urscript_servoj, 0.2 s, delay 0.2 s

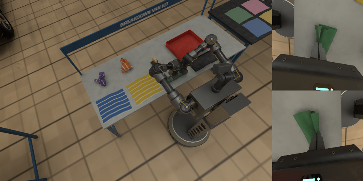R joints 109 7 -109 111 -67 11 105, 441 -51 38, -1 0 -100, -100 2 1, 2. L joints 107 10 -107 114 -70 10 105, 438 69 39, 0 0 -100, 100 3 0, 2. Torso joints 607. Base. Camera -134 696 1407, 43 -15 -89, -48 -87 -9
servoj([1.8955, 0.1161, -1.9063, 1.9457, -1.1758, 0.1997, 1.8374]) # right
rq_move(250) # right
servoj([1.8725, 0.1688, -1.8703, 1.9936, -1.2264, 0.1689, 1.8387]) # left
rq_move(250) # left
set_torso([0.607])
set_base([0.000, 0.000, 0.0000])

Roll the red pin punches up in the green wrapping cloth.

servoj([1.8923, 0.1097, -1.9181, 1.8955, -1.1791, 0.2010, 1.7935]) # right
rq_move(244) # right
servoj([1.8675, 0.1686, -1.8810, 1.9373, -1.2273, 0.1774, 1.7840]) # left
rq_move(244) # left
set_base([0.000, 0.000, -0.0001])
